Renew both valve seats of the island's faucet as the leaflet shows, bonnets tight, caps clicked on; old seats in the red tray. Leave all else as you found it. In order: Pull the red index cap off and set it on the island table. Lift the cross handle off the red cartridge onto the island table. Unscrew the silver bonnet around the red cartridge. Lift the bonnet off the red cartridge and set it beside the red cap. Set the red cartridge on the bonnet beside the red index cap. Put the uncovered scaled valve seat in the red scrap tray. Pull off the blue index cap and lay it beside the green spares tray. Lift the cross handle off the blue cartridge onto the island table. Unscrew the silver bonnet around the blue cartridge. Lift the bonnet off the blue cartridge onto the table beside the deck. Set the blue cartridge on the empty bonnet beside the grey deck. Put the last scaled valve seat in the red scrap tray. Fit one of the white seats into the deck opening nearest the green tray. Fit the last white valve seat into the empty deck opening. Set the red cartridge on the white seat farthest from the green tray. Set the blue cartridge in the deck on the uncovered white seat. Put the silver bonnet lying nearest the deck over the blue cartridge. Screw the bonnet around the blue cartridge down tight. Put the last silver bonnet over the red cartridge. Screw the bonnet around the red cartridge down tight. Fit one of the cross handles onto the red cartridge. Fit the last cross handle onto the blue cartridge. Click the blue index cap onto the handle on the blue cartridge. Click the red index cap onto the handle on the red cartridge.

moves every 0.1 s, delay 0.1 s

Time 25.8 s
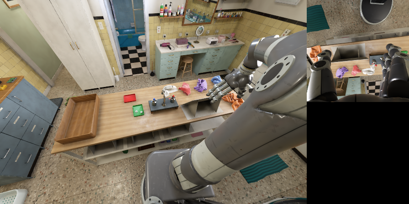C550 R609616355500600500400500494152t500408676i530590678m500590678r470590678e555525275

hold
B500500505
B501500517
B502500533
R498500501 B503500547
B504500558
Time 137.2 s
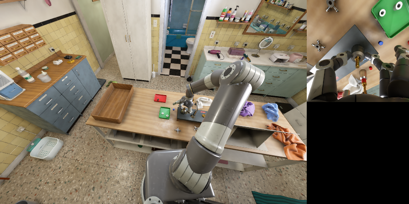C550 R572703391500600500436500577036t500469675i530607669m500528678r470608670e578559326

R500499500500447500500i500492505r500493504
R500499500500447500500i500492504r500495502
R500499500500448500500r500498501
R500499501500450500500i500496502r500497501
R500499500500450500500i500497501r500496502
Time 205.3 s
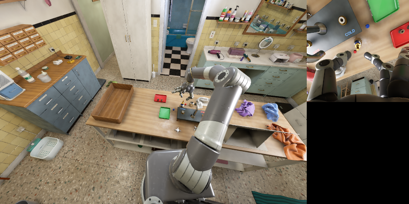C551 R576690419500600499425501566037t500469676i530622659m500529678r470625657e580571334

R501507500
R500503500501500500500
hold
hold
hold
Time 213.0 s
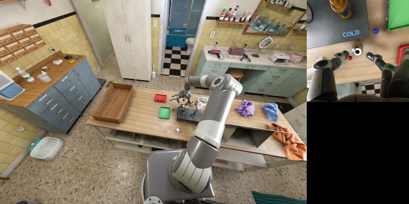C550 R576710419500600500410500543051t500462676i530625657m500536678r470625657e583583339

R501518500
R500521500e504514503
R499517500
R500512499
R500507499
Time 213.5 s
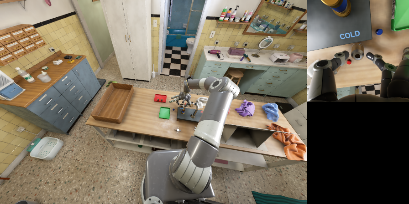C550 R576718419500600499410500543051t500462676i530625657m500536678r470625657e584589341

R500503500
hold
hold
Rt500505500m500497501
Rt500506500m500496501
R499500501m500496500
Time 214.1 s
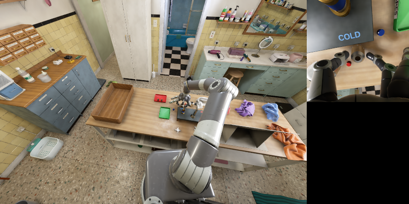C550 R576720419500600500410500543050t500462676i530625657m500536678r470625657e584590341

Rt500506500m500494500
R500500500500499500500t500506500m500494500
Rt500501500m500495500
Rt500503499m500496499r500499501
Rt500508497i500495504m500488496r500495505
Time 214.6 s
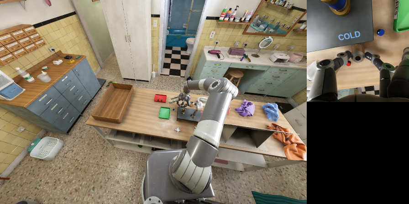C550 R576720419500600500409500542038t500468677i530625657m500530679r470625657e584590341

R500499500t500513496i500493506m500481494r500493506
R500495500t500514496i500493506m500479493r500493506
R500487500t500514496i500492506m500479493r500492506
R500478500t500514496i500492506r500492506
R500466498500497500500i500492505m500479493r500492506
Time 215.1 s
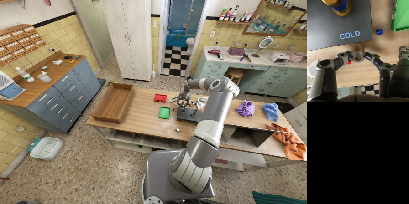C551 R576716419500600500409500542035t500470676i530615664m500528678r470616665e584589341

R499457495500493500500i500492505r500492505
R499452491500489500500i500492505r500492505
R498452485499485501500i500492505r500493504e504468478
R497454479499482501500i500492505r500493504e506468473
R496457473500480500500i500491504r500494503e504466470
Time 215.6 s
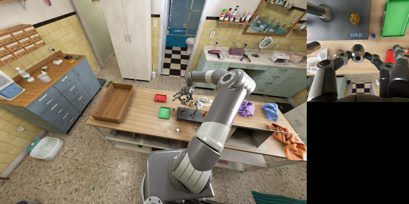C551 R575692414500600500403500523035t500470676i530604672m500529678r470604672e585572332

R495462467499480500500
R495468464499480500500i500495502r500496502
R495479465499481500500
R495489468499483500500r500497501
R496501478499487501500
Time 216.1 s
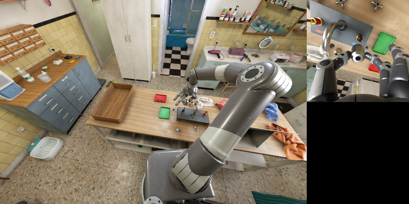C550 R573675396501600501401501486035t500470676i530595676m500529678r470598675e586554314

R498509488499492501500
R500510495499496500500r500498501
R500507498
R499503499
hold
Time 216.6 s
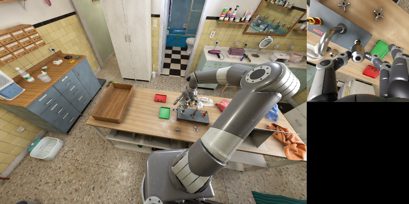C550 R572679391500600500403500475035t500470676i530595676m500529678r470595676e587553311

hold
R501508499
R501518498
R501525499
R501529500e508516512
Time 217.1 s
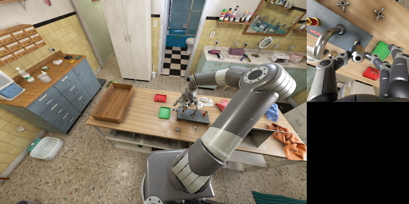C550 R572684390500600500403500475035t500470676i530595676m500529678r470594677e588555313

R500531500
R499530500
R499524500
R500518500
R501511499
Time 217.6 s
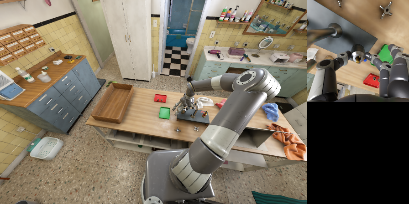C551 R572700390500600500403500475035t500470676i530595676m500529678r470594677e591563320

R500506500
hold
hold
hold
R500500499500508500500
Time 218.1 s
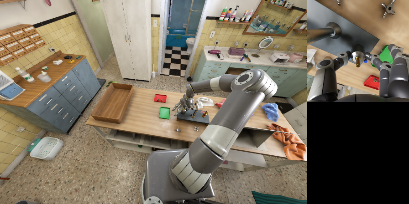C550 R572702391500600500403500475035t500470676i530595676m500528678r470594677e591565321

R500500500500518500500
R500500500500532500500
R500500499500544500500e491495503
R500500499500549500500
R500500500500551500500
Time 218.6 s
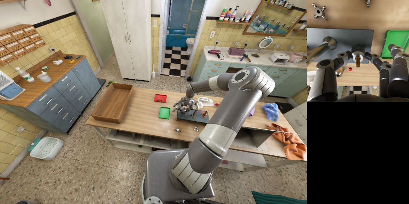C550 R572702391500600500405500531035t500470676i530595676m500528678r470594677e588564322

R500500500499551500500
R500500500500550500500
R500500499500550500500
R500500499500550500500e487495504
R501500500500550500500
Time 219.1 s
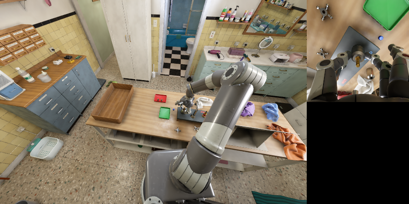C550 R572702391500600500473500596035t500470676i530595676m500529678r470594677e579560325

R501500500500550500500
R500500500500550500500
R500500499500547500500
R501500499500529500500
hold
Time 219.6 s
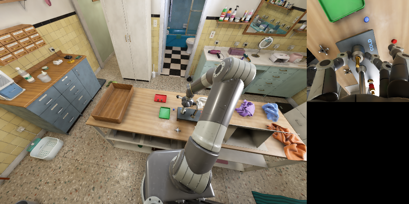C550 R572702391500600500560500580035t500470676i530595676m500528678r470594677e571557328

hold
hold
R500500500t500507498m500489497
R500500500500498500500t500499500m500499500
R500500500500496500500t500498500m500501500
R500500500500492500500t500498500m500503500
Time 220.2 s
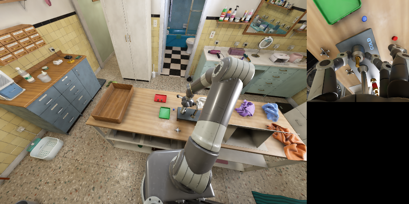C550 R572702391500600500562500579036t500469676i530595676m500529678r470594677e570557328

R500501500500476500500t500497500m500504500
R500501500500460500500t500495500i500509496m500505500r500509496e516505496
R500500500500454500500t500494500i500519490r500517491
R500499500500453500500t500497500i500520488m500502500r500523486
R500500500500453500500i500516489r500519486
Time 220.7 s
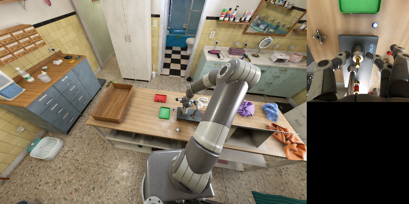C550 R572703391500600500512500599047t500464676i530603672m500535678r470602673e575558327

R500500500500454500500i500512490r500513490
R500500500500454500500i500509493r500508493e516507495
R500500500500453500500i500506495r500505496
R500500500500453500500
R500500500500454499500i500501499
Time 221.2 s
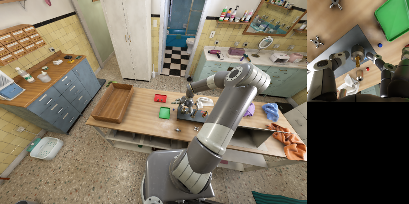C550 R572703391500600500429500570049t500463676i530623658m500535678r470623658e584562324

R500500500500454499500
R500500500500453500500e515509496
R501500500500453500500
R501500500500454500500
R499500500500454500500
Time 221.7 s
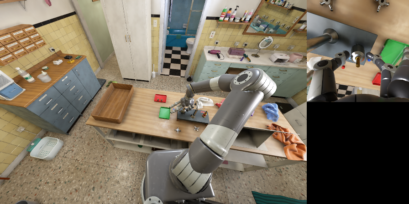C550 R572703391500600500401500486049t500463676i530624657m500535678r470624657e591565322

R499500500500457500500
R500500500500474500500
R500500500500492500500
hold
hold
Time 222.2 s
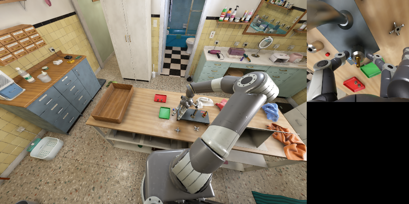C550 R572703391500600500426500433049t500463676i530624657m500535678r470624657e594568320

Rt500504500m500495500
Rt500505500
R500500500500501500500t500505500m500494500
R500500500500502500500t500505500m500495500
R500500500500505500500t500501500m500494500
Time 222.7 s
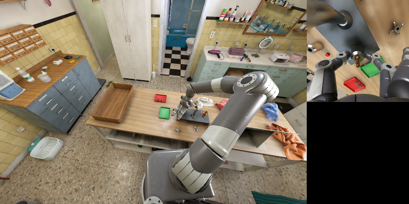C550 R572703391500600500425500434040t500467676i530624657m500530678r470624657e594567320

R500500500500510500500t500505499i500498502m500492498r500498501
R500500500500526500500t500510497i500494505m500485495r500493506e488493505
R500500500500543500500t500514495i500493506m500479492r500493506
R500500500500550500500t500514496i500492506r500492506
R501500500500550500500t500515496i500492506m500479493r500492506
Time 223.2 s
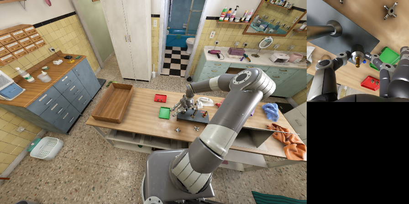C550 R572703391500600500402500478036t500468676i530619662m500528678r470618662e590565322

R501499500500551500500i500492506r500492506
R500500500500553500500t500514496i500492505r500492505
R500500500500553500500i500492505r500492505
R500500499500553500500i500492505r500492505
R500500499500553500500i500492505r500492505
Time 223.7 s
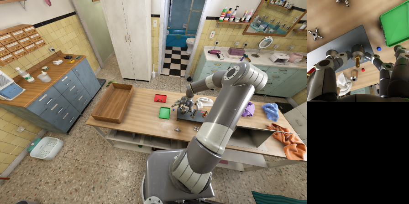C550 R572703391500600500430500572036t500469676i530607670m500528678r470606670e581560325

R500500500500552500500i500492505r500492504
R500500499500552500500e485496505
R500500499500553500500
R500500499500553500500r500497501
R500500499499552500500
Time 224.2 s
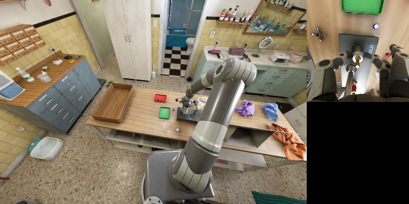C550 R572703391500600500525500597036t500469676i530598675m500528678r470597675e571557328

R500500499500535500500
R500500499500512500500
hold
hold
Rt500508498m500487496
R500500500500499500500t500501500m500498500
